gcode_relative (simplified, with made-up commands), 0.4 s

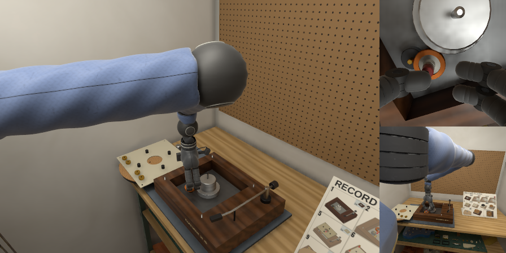R 742 -316 97, 0 0 -100, -64 -77 0, 26, tips 0 -25 159, 15 24 161, -15 23 160. Base. Camera 121 -862 796, 67 58 -47, 63 -77 -5

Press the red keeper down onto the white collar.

G91 G1 X-0.5 Y-1.5 Z-13.1 A0.0 B0.0 C0.0 S26.0
